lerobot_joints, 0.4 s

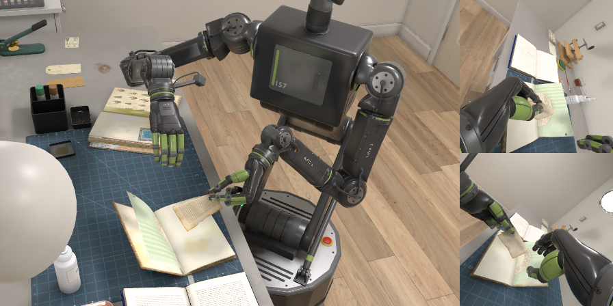R joints 47 52 -30 121 68 -68 5, 483 -167 186, 28 16 -95, 66 68 31, 36, tips 15 21 125, 21 72 126, 4 72 126, -13 73 121, -28 75 109. L joints 23 3 -45 121 -18 -81 136, 496 -42 134, 65 -73 -22, -61 -67 43, 0, tips 15 -40 125, 19 -53 126, 6 -45 63, -10 -43 56, -22 -42 51. Torso joints 303. Camera 1280 329 1024, -69 -30 -65, -46 89 8
{"right_j1.pos": 47.5, "right_j2.pos": 51.8, "right_j3.pos": -29.6, "right_j4.pos": 121.1, "right_j5.pos": 68.4, "right_j6.pos": -68.2, "right_j7.pos": 4.8, "right_grip.pos": 38, "right_thumb_x.pos": 14.9, "right_thumb_y.pos": 21.1, "right_thumb_z.pos": 124.5, "right_index_x.pos": 21.3, "right_index_y.pos": 72.1, "right_index_z.pos": 125.7, "right_middle_x.pos": 4.0, "right_middle_y.pos": 72.2, "right_middle_z.pos": 125.5, "right_ring_x.pos": -12.6, "right_ring_y.pos": 72.6, "right_ring_z.pos": 121.5, "right_little_x.pos": -27.7, "right_little_y.pos": 75.0, "right_little_z.pos": 109.5, "left_j1.pos": 22.6, "left_j2.pos": 2.7, "left_j3.pos": -44.5, "left_j4.pos": 120.9, "left_j5.pos": -17.7, "left_j6.pos": -81.1, "left_j7.pos": 136.2, "left_grip.pos": 0, "left_thumb_x.pos": 15.2, "left_thumb_y.pos": -39.6, "left_thumb_z.pos": 124.9, "left_index_x.pos": 18.9, "left_index_y.pos": -53.1, "left_index_z.pos": 126.2, "left_middle_x.pos": 6.5, "left_middle_y.pos": -44.7, "left_middle_z.pos": 62.7, "left_ring_x.pos": -9.7, "left_ring_y.pos": -43.0, "left_ring_z.pos": 55.8, "left_little_x.pos": -21.8, "left_little_y.pos": -41.7, "left_little_z.pos": 50.8, "t1.pos": 302.7}

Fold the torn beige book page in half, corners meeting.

{"right_j1.pos": 47.5, "right_j2.pos": 52.1, "right_j3.pos": -29.4, "right_j4.pos": 121.2, "right_j5.pos": 68.7, "right_j6.pos": -68.2, "right_j7.pos": 4.8, "right_grip.pos": 38, "right_thumb_x.pos": 15.1, "right_thumb_y.pos": 20.7, "right_thumb_z.pos": 124.5, "right_index_x.pos": 21.2, "right_index_y.pos": 71.7, "right_index_z.pos": 125.7, "right_middle_x.pos": 4.1, "right_middle_y.pos": 72.0, "right_middle_z.pos": 125.6, "right_ring_x.pos": -12.5, "right_ring_y.pos": 72.3, "right_ring_z.pos": 121.6, "right_little_x.pos": -28.3, "right_little_y.pos": 74.6, "right_little_z.pos": 109.3, "left_j1.pos": 24.3, "left_j2.pos": -0.8, "left_j3.pos": -38.9, "left_j4.pos": 119.9, "left_j5.pos": -7.6, "left_j6.pos": -89.9, "left_j7.pos": 143.5, "left_grip.pos": 0, "left_thumb_x.pos": 16.7, "left_thumb_y.pos": -58.7, "left_thumb_z.pos": 117.2, "left_index_x.pos": 19.9, "left_index_y.pos": -33.9, "left_index_z.pos": 118.1, "left_middle_x.pos": 6.5, "left_middle_y.pos": -44.4, "left_middle_z.pos": 63.3, "left_ring_x.pos": -9.8, "left_ring_y.pos": -43.2, "left_ring_z.pos": 55.6, "left_little_x.pos": -21.4, "left_little_y.pos": -41.7, "left_little_z.pos": 50.8, "t1.pos": 302.1}
